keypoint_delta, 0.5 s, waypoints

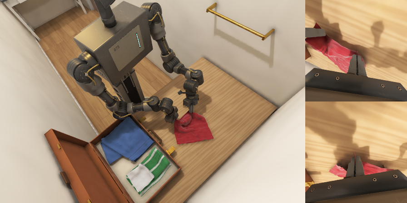R 6 1105 445, 23 96 -14, 43 3 90, 2. L 125 1086 511, 2 91 -41, 74 26 62, 2. Base. Camera 1927, -12 87 48, 99 14 0

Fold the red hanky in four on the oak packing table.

R510498508515502534513496525 L507489508512500507517506513 B500500500
